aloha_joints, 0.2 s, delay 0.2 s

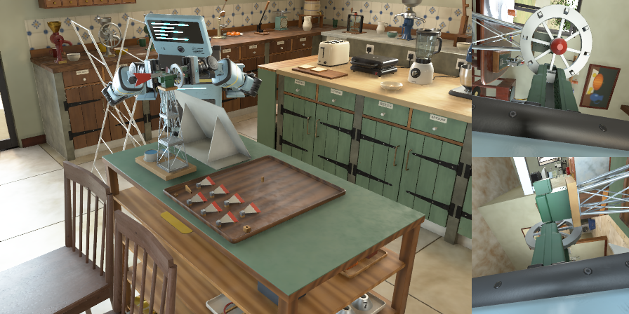R joints 123 22 -57 68 -115 28 -79, 771 -72 1274, 80 60 7, 6 4 -100, 0. L joints 129 12 -65 65 -125 30 114, 749 -38 1274, 78 -63 1, -5 -4 100, 12. Torso joints 346. Base. Camera 2567 79 1692, -92 6 -40, 7 100 -1
[2.252, 0.214, -1.139, 1.142, -2.187, 0.527, 1.985, 0.11, 2.146, 0.389, -0.989, 1.193, -2.008, 0.496, -1.380, 0.00, 0.346, 0.000, 0.000, 0.000]

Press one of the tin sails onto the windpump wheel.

[2.253, 0.209, -1.139, 1.133, -2.183, 0.524, 1.978, 0.00, 2.147, 0.390, -0.989, 1.193, -2.004, 0.496, -1.384, 0.00, 0.346, 0.000, 0.000, 0.000]
